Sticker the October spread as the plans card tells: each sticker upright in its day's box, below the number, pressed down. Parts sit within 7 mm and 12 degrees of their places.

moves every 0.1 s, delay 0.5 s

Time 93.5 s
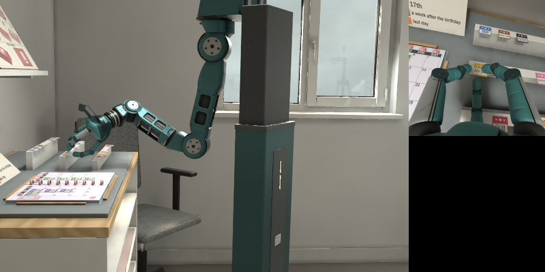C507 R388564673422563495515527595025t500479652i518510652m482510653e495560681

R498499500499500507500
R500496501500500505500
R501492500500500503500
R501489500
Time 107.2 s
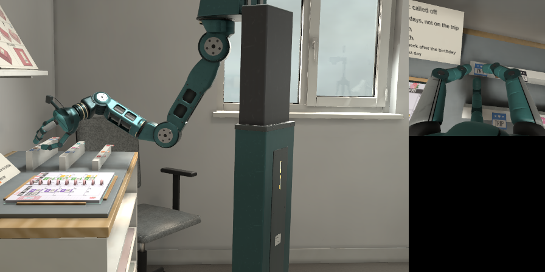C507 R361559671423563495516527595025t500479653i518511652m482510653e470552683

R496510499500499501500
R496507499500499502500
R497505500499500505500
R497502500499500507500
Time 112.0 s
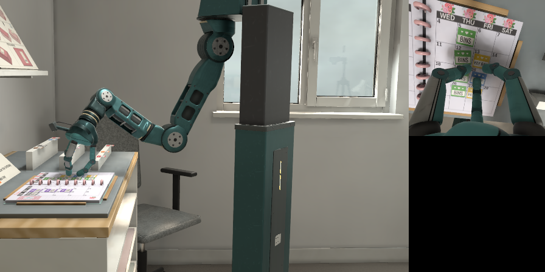C507 R399575631472596498525510596024t500479653i518510653m484509651e474553667

R498491505m493504504
R497480511m493504504
R496478519500500505500m497502501
R495483527499500511500m501499499
R494488537499500514500m503499499
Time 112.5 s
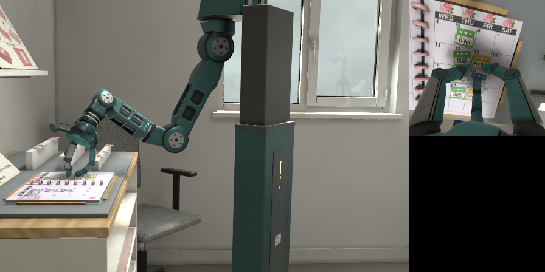C507 R399576631472596497525510596022t500479653i518510653m486508650e475553667

R493490544499501515500m502499499
R491490547499501515500
R491490547499500514500
R491491546499500514500
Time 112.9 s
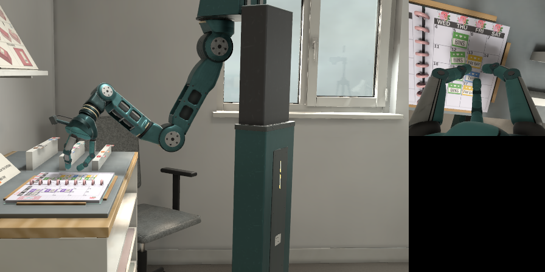C507 R397568637467594498525511596027t500479653i518510653m479512654e475554670

R491491546499501515500
R492491544499501516500
R493493541499500515500
R493499534499500512500
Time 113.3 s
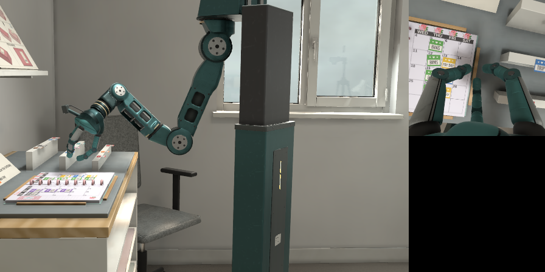C507 R394563656447585496522518596025t500479653i518510653m482511653e482557678

R494505526499501508500
R496511516500501504500
R498515508
R500511503
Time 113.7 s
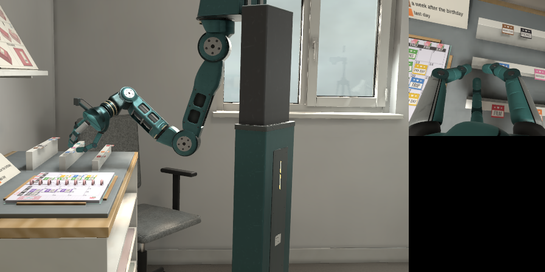C507 R390559676429571495518524595025t500479653i518510653m482511653e488559684

R500504501500500500500
hold
R500500500
R500501500
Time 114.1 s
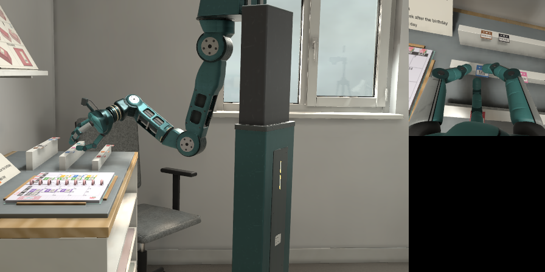C507 R388562686423563495516527595025t500479653i518510653m482511653e491559685

R499504500
R497508500
R496509500500500501500
R496507500500500502500
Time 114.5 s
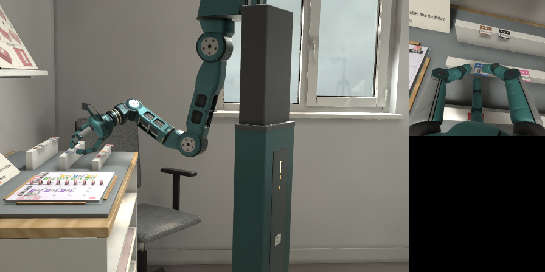C507 R388563686422563495516527595025t500479653i518510653m482511653e492559685

R496505500500499505500
R497502500499499507500
R499499500499500507500
R500496500500501505500
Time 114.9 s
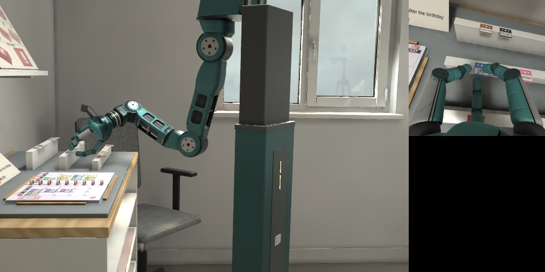C507 R387566686422563495515527595025t500479653i518510653m482511653e492559685

R500493500
R500488500500500501500
R500479499
R502473495t500503500i497498500m503498500
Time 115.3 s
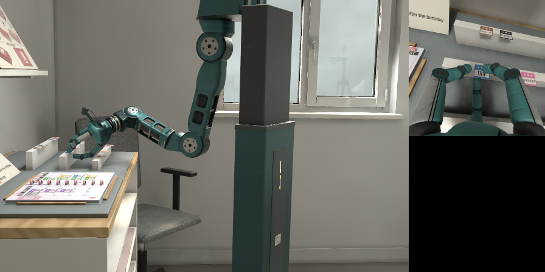C507 R385567686417556494512529595025t500479653i518510653m482511653e494560684

R507478483500499496500t500503499i497498499m504498499
R512488469501498492500i497498499
R515499460501498490500
R517507456501498489500t500502500i498499499m502499499
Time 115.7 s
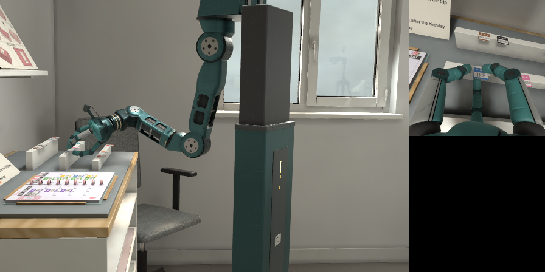C507 R385561686416554495512529595026t500479653i518510653m481511653e494560684

R518510454501498488500m502499499
R518510454502497488500t500501500
R518510455501497489500
R517510457501497489500t500499500i501501501m499501501
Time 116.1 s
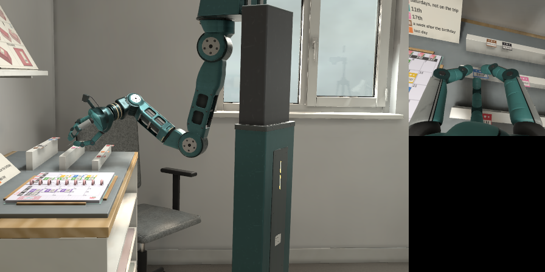C507 R390556674422562493513527596019t500482652i515509652m485509652e492560682

R515511463501498490500
R511512471501498492500t500499501
R507515481500499495500
R505516489
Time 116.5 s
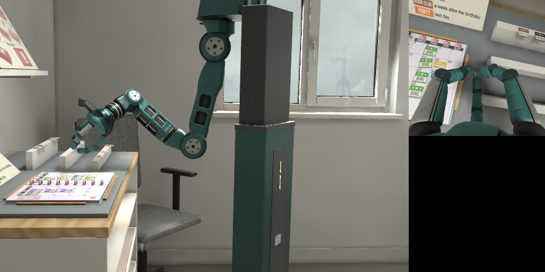C507 R398561654433574492514522596016t500484652i514508651m486508651e492560678

R503511495
hold
hold
hold
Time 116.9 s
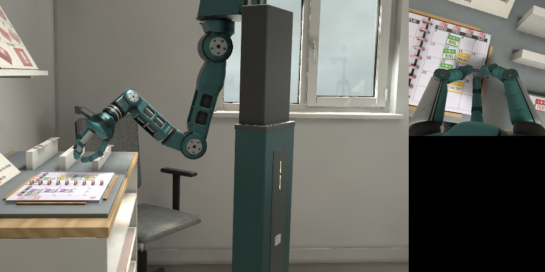C507 R403567641443582492514519597018t500482653i515509652m485509652e492559675

R500506501501499492500
R500511501503499484500
R500511500503500481500
R501509500503500480500
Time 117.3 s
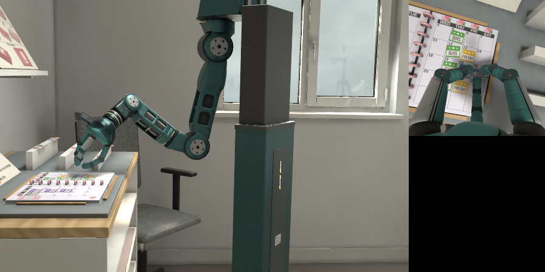C507 R404569640443582492514520597018t500482653i515509652m485509652e494560675

R500505500503500480500
R499503500504500481500
R498502500503500481500
R497501500503500483500t500497499i503502500m497501500
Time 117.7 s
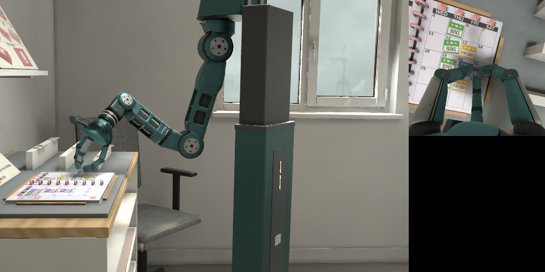C507 R404573640459591494517514598018t500482653i515509652m485509652e485558673

R494498499501501496500t500497500
R492495499498502510500
R490496500497504516500
R489499502498505516500
